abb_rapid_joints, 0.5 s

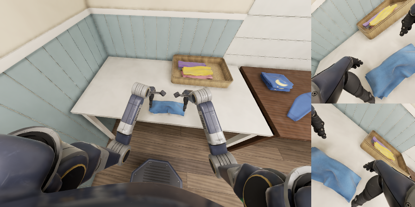R joints 22 26 -41 97 7 -80 21, 534 -121 94, 0 5 -100, 100 4 0, 96, tips 15 -12 123, 21 106 124, 4 106 126, -13 107 122, -28 104 102. L joints -12 21 -3 96 -4 -80 14, 532 92 95, 0 -7 -100, -100 3 0, 96, tips 15 12 123, 21 -106 124, 4 -106 125, -12 -107 122, -28 -104 102. Torso joints 612. Base. Head 8 55. Camera 105 10 662, 57 8 -82, 14 -99 0
T_ROB_R: MoveAbsJ [22.1,25.6,-41.4,96.8,7.4,-79.8,21.4], vmax, fine, tool0;
T_ROB_R: g_MoveTo 96.0;
T_ROB_R: Set_thumb [14.9,-12.1,123.0];
T_ROB_R: Set_index [21.2,105.6,124.3];
T_ROB_R: Set_middle [3.6,106.0,125.7];
T_ROB_R: Set_ring [-12.8,106.8,121.8];
T_ROB_R: Set_little [-27.6,103.9,102.5];
T_ROB_L: MoveAbsJ [-11.9,21.3,-2.9,96.2,-3.9,-80.5,13.8], vmax, fine, tool0;
T_ROB_L: g_MoveTo 96.0;
T_ROB_L: Set_thumb [15.0,12.1,123.0];
T_ROB_L: Set_index [21.5,-105.8,124.2];
T_ROB_L: Set_middle [3.7,-105.9,125.5];
T_ROB_L: Set_ring [-12.5,-106.6,121.9];
T_ROB_L: Set_little [-28.1,-104.2,102.3];
Set_torso [611.7];
Set_base [0.0,0.0,0.0];
Set_head [7.9,54.9];

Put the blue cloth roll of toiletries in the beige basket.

T_ROB_R: MoveAbsJ [22.9,21.7,-41.8,93.3,5.3,-73.1,20.2], vmax, fine, tool0;
T_ROB_R: Set_thumb [15.0,-12.3,123.0];
T_ROB_R: Set_index [21.1,105.3,124.5];
T_ROB_R: Set_middle [3.6,106.2,125.7];
T_ROB_R: Set_ring [-12.7,106.1,121.9];
T_ROB_R: Set_little [-27.8,105.0,102.2];
T_ROB_L: MoveAbsJ [-12.4,18.0,-3.3,92.5,-4.6,-73.5,15.1], vmax, fine, tool0;
T_ROB_L: Set_thumb [15.0,12.3,123.4];
T_ROB_L: Set_index [21.4,-105.5,124.8];
T_ROB_L: Set_middle [3.8,-105.4,125.2];
T_ROB_L: Set_ring [-12.4,-106.8,121.9];
T_ROB_L: Set_little [-28.2,-104.4,102.4];
Set_base [0.2,-0.2,0.0];
Set_head [8.0,54.8];
